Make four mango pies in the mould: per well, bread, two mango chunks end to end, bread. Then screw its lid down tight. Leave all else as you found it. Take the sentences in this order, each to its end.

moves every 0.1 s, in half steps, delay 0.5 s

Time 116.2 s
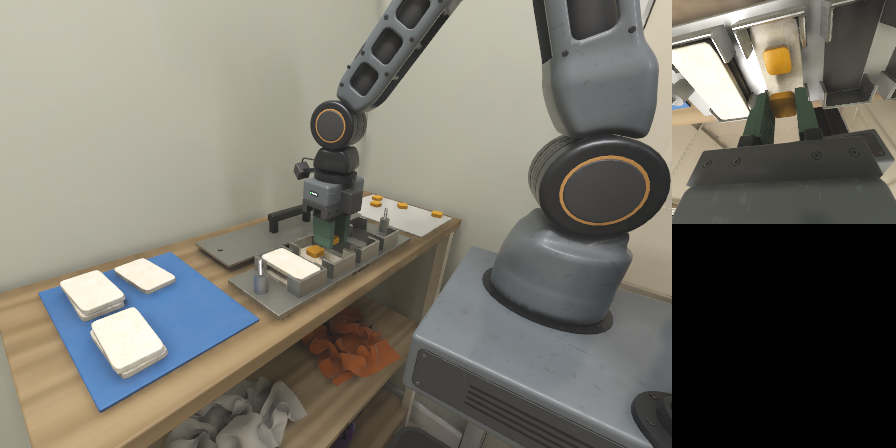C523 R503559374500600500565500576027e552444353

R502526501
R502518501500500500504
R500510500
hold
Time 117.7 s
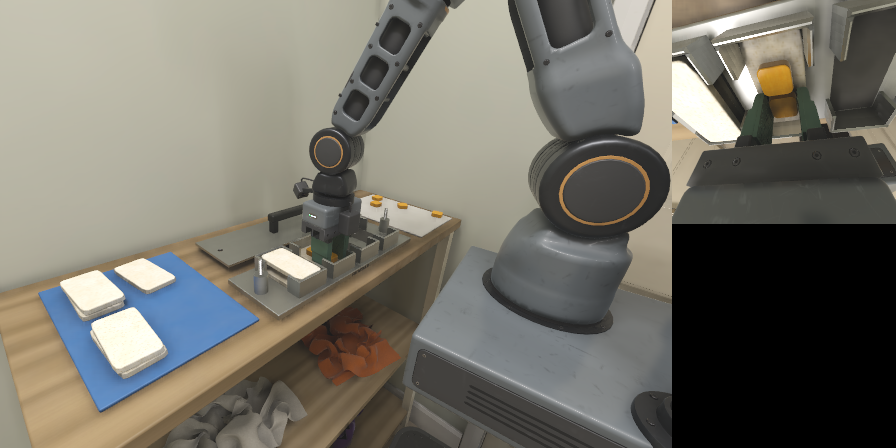C523 R503568374500600500565500576031e544447356

R412464477500496500500
R396488472
R392498471500498500500
R393502472499498502500
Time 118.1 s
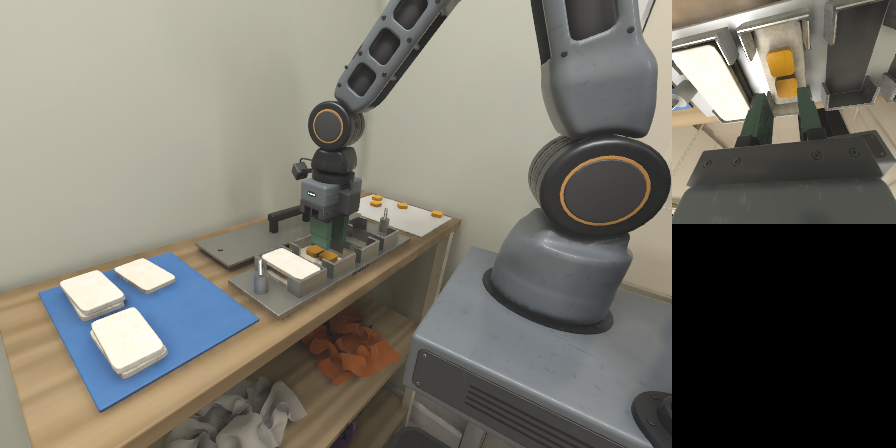C523 R500554373500600500564500577031e553443352

R393504472499496502500
R393504472
R392506471500496500500
R392510471
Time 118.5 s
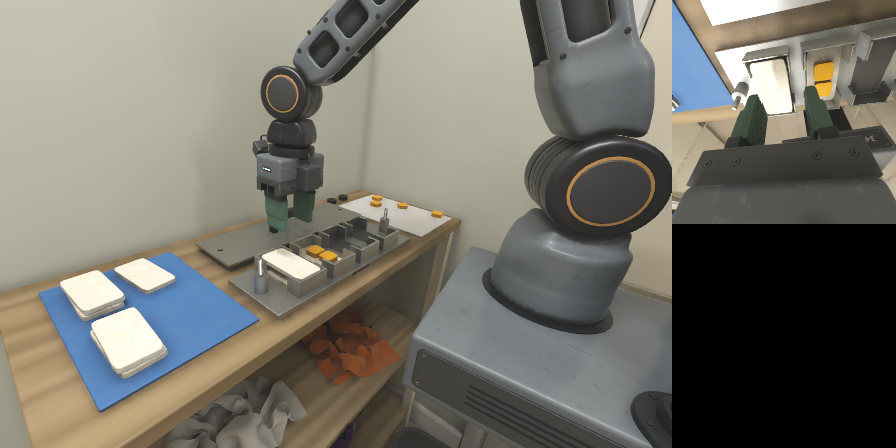C523 R480549368500600500563499578055e543447351

R396516472499496502500
R402524474
R414532478
R436536485500498500500
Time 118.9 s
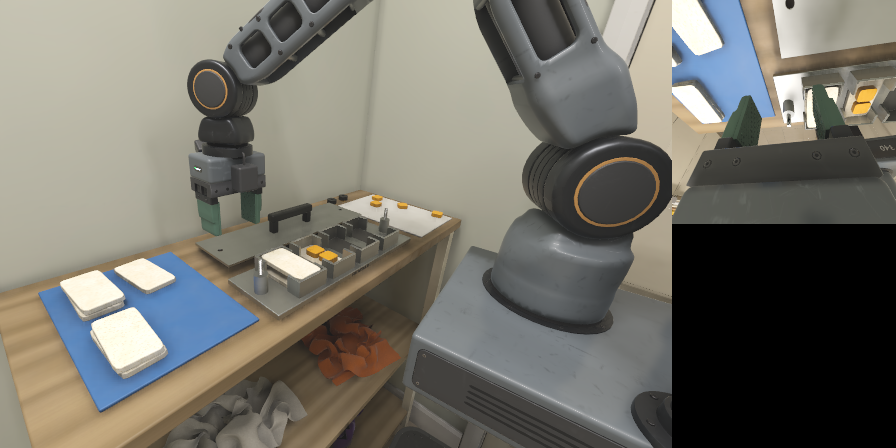C523 R457550363500600500561500579061e528457350

R462532491
R482518497
hold
hold
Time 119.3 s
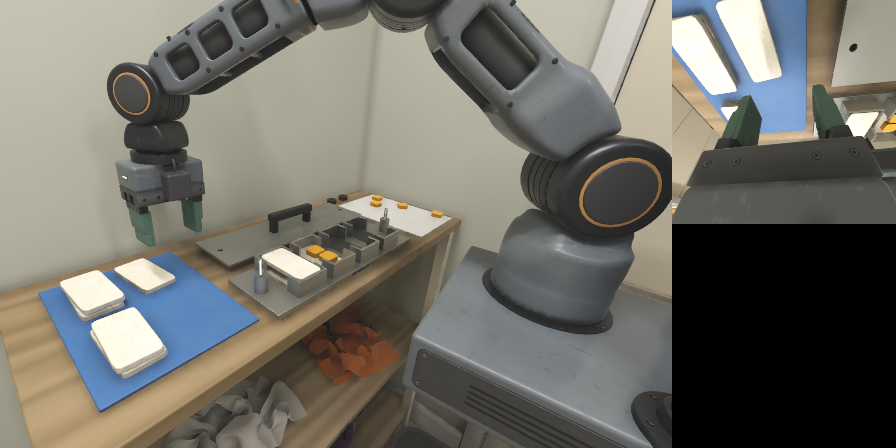C523 R437554357500600500559500580061e514472349

R500500500
R499504502502498501500
R490520507502494501500
R483536512500492500500
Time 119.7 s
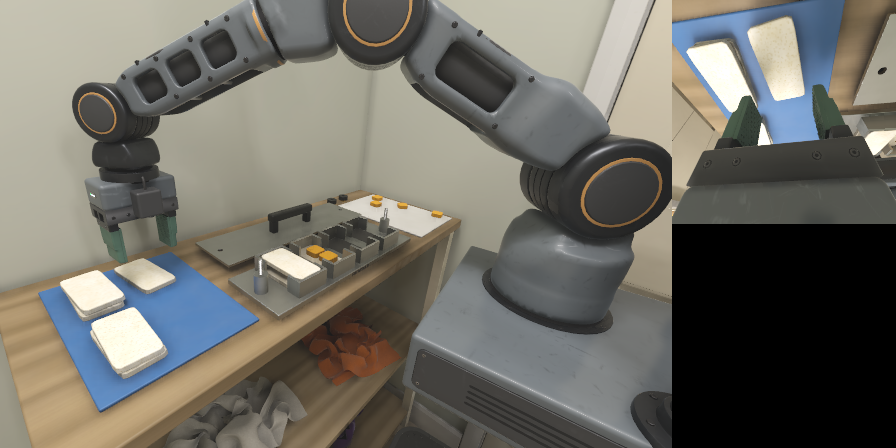C523 R432558356501600500559500581061e510479348

R485550514500492500500
R490554510499494502500
R496544505499496502500
R498530503
R500516500
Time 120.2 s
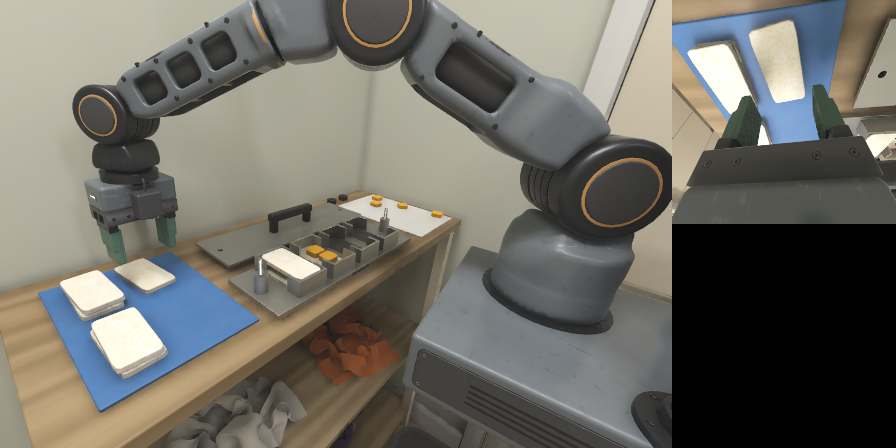C523 R430561357500600500557500582061e508482349

R500506500
hold
R500500500500500500483
hold
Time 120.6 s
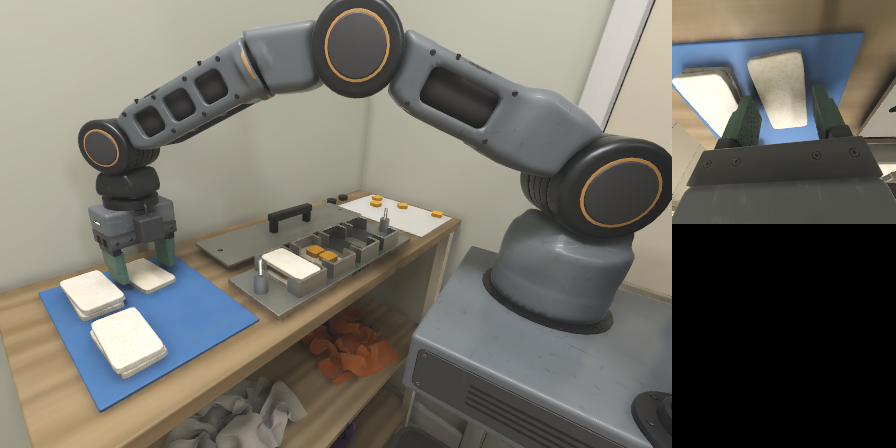C523 R428571358500600500553500585061e505488350

hold
hold
hold
hold
hold
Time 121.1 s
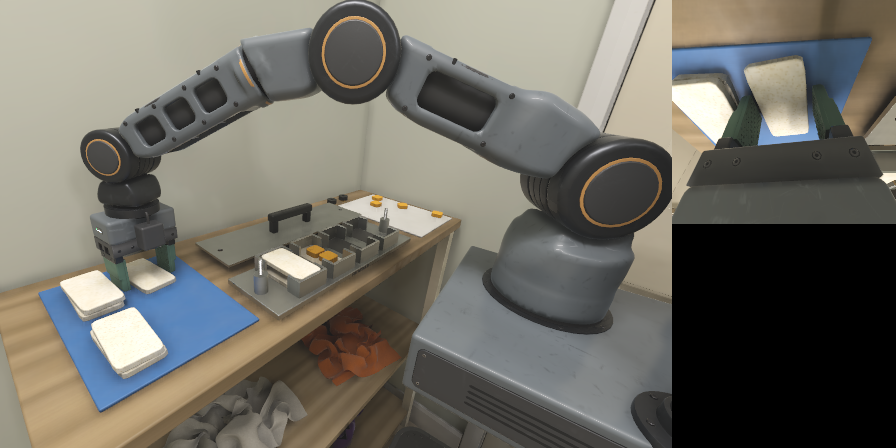C523 R428572358500600500553500585061e505489350

hold
R504478501
R512456504
R543444512502504501500
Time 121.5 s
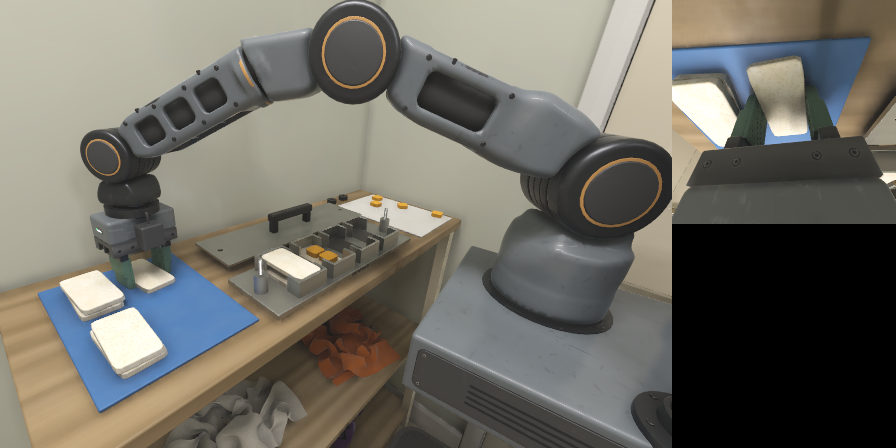C523 R428572358500600500553500585045e505489350

R576450522500506500500
R597462528500506500500
R606476529500506500500
R608488529501506498500
